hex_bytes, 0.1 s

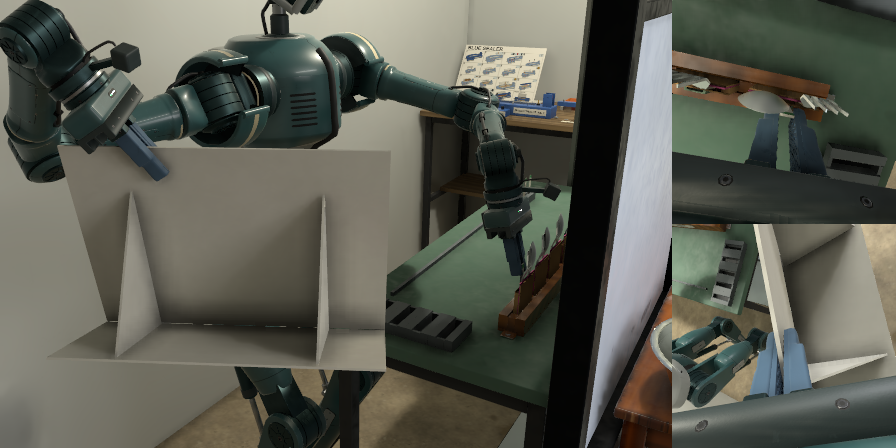R -229 231 844, 56 81 18, -7 26 -96, 3. L 331 515 1159, 22 96 -16, -56 0 -83, 11. Base. Camera 623, 0 34 94, 100 1 0

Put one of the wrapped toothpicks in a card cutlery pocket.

800800800800800800FFF8008008008077F7810D50800800800
